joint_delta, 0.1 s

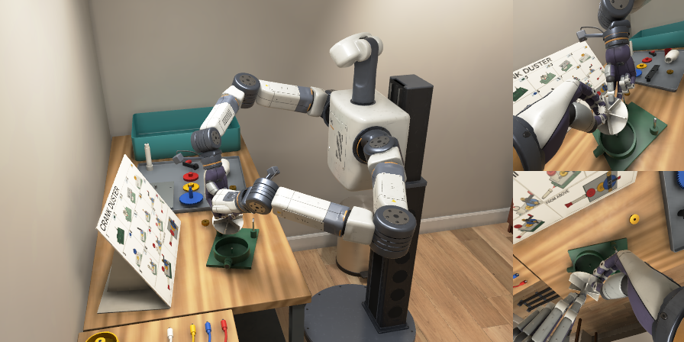R joints 106 2 -110 69 133 -63 125, 537 170 137, -30 83 -47, 16 -44 -88, 0, tips 15 41 124, 24 55 125, 5 54 126, -10 43 56, -22 42 51. L joints 70 72 -65 108 113 -46 -7, 532 222 159, 0 -46 -89, -77 56 -28, 5, tips 15 -34 124, 24 -59 126, 6 -50 123, -10 -41 57, -21 -41 52. Torso joints 609. Base. Camera 677 1453 926, -16 -88 -45, -98 20 -2

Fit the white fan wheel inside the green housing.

R500500500500500500500506t500495500i500505500m500505500r500499500l500500500 L500500500500500500500495t502486496i498511496m500502499r499499499l500500499 B500500500
